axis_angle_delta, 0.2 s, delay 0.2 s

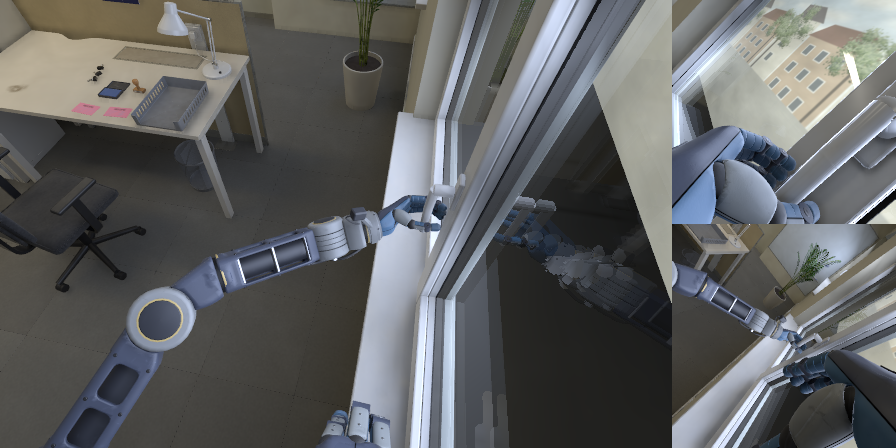R 362 -285 1622, 0 0 -100, 100 0 0, 81, tips 13 -10 103, 18 89 104, 3 90 105, -11 90 102. L 819 -395 1397, -21 -97 15, -98 21 2, 33, tips 13 -16 105, 18 -62 105, 4 -62 105, -10 -62 102. Camera 368 -283 1961, 57 11 -81, 20 -98 1

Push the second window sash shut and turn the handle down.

right position: 0.0 0.0 0.0
left position: 0.9 0.3 -0.1; rotation: 0.09 -0.94 0.33 1.5; gripper: 2.1; thumb: 0.5 -2.1 -0.4; index: 0.0 0.1 0.0; middle: 0.0 0.1 0.0; ring: -0.1 0.0 0.0
